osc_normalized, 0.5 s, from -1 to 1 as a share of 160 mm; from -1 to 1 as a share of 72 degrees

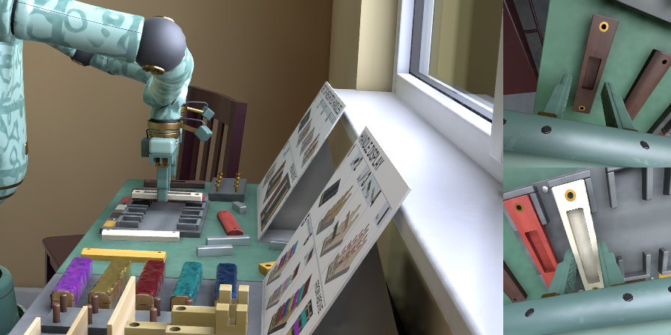R 425 -1 45, 0 1 -100, -23 -97 -1, 29. L 470 241 43, 0 1 -100, -15 -99 -1, 40. Camera 234 -1672 460, 21 95 -21, 98 -21 4

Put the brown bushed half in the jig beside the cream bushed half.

[0.000, -0.001, -0.114, -0.006, -0.003, 0.000, 1.00, -0.002, -0.017, -0.163, -0.003, -0.001, 0.005, 0.28]
